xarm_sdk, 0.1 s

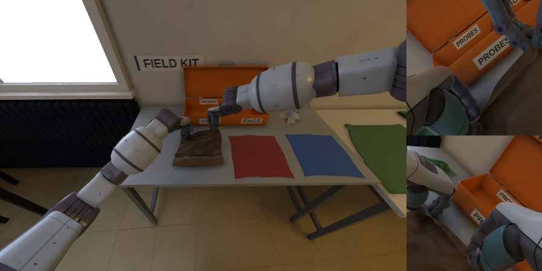R 780 -57 914, -7 -1 -100, 94 35 -7, 0, tips 24 55 151, 30 71 154, 6 66 152. L 798 102 842, 6 -1 -100, -98 19 -6, 9, tips 22 -44 153, 30 -74 154, 6 -73 154. Base. Head 0 45. Camera 195 0 1449, 71 0 -71, 0 -100 0
right.set_servo_cartesian([779.5, -56.9, 913.6, -176.0, -0.7, 110.3])
right.set_gripper_position(0)
right.move_thumb(23.6, 55.2, 151.1)
right.move_index(30.0, 70.8, 154.2)
right.move_middle(6.5, 66.3, 152.2)
left.set_servo_cartesian([798.3, 102.3, 842.0, -176.7, -0.2, -100.8])
left.set_gripper_position(64)
left.move_thumb(21.7, -44.4, 152.7)
left.move_index(29.8, -74.1, 154.4)
left.move_middle(5.7, -73.5, 154.4)
base.move(0.0, 0.0, 0.0)
head.move(0.1, 45.1)

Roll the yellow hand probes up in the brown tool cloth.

right.set_servo_cartesian([779.6, -56.9, 913.6, -176.0, -0.7, 110.3])
right.move_thumb(24.7, 75.4, 141.5)
right.move_index(28.8, 53.5, 146.8)
right.move_middle(6.8, 61.3, 149.6)
left.set_servo_cartesian([797.1, 102.3, 841.0, -177.5, -0.3, -100.3])
left.set_gripper_position(17)
left.move_thumb(21.7, -47.4, 152.7)
left.move_index(29.8, -71.0, 154.7)
left.move_middle(5.7, -68.5, 154.4)
base.move(-0.1, 0.1, 0.0)
